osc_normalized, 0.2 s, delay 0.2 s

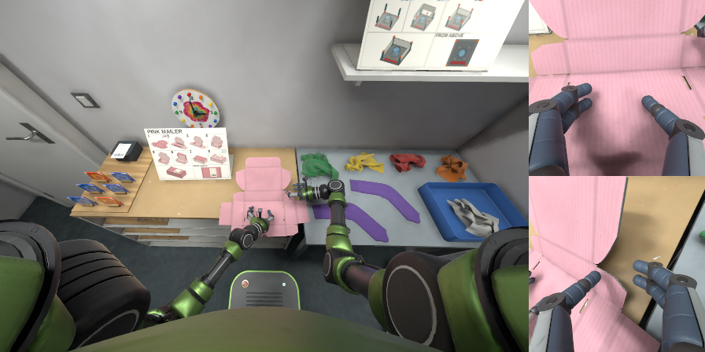R 568 -140 854, 52 55 -66, 58 -79 -21, 45, tips 0 -31 145, 12 31 146, -12 30 146. L 455 26 822, 80 1 -60, -7 -99 -10, 70, tips 0 44 146, 12 -43 147, -12 -43 147. Base. Camera 102 1 1686, 55 1 -83, 1 -100 0

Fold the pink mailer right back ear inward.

[0.002, -0.002, -0.003, 0.000, 0.000, 0.000, 0.29, 0.000, 0.000, 0.000, 0.000, 0.000, 0.000, 0.000, 0.000, 0.000, -0.001, 0.025, 0.068, -0.013, 0.136, 0.124, -0.18, 0.000, 0.000, 0.000, 0.000, 0.000, 0.000, 0.000, 0.000, 0.000, 0.000, 0.000, 0.000]
